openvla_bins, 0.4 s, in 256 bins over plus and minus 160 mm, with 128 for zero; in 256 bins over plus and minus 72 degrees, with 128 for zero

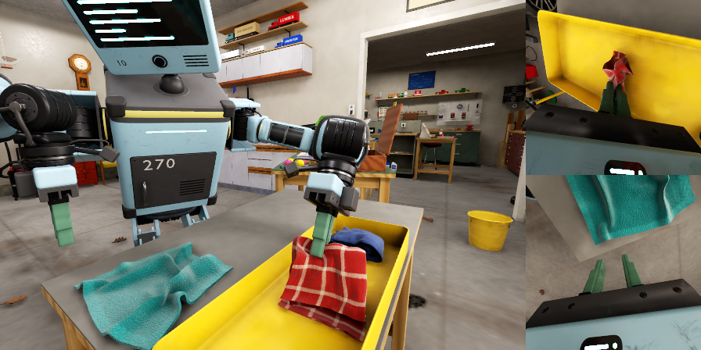R -342 102 429, 2 98 19, 70 12 -71, 31. L 95 128 426, -26 94 -21, 54 33 77, 3. Base. Camera 302, -2 -98 -18

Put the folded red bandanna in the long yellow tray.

128 128 128 128 128 128 72 152 146 163 127 128 129 0 128 128 128
